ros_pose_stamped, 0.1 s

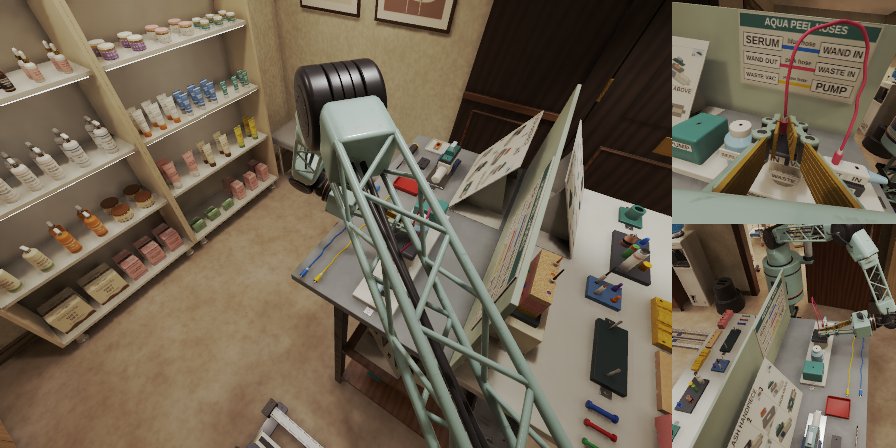R 644 417 148, 17 -96 -24, -98 -18 0, 13. Base. Camera 45 255 808, 55 38 -74, 57 -82 0
pose: {position: {x: 0.6444, y: 0.4171, z: 0.1481}, orientation: {x: 0.604, y: -0.505, z: 0.473, w: 0.396}}
gripper: {position: 0.0133}
base: {forward: 0.0000, left: 0.0000, turn_left: 0.000}

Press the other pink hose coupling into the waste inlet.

pose: {position: {x: 0.6445, y: 0.4171, z: 0.1422}, orientation: {x: 0.605, y: -0.505, z: 0.473, w: 0.393}}
gripper: {position: 0.0000}
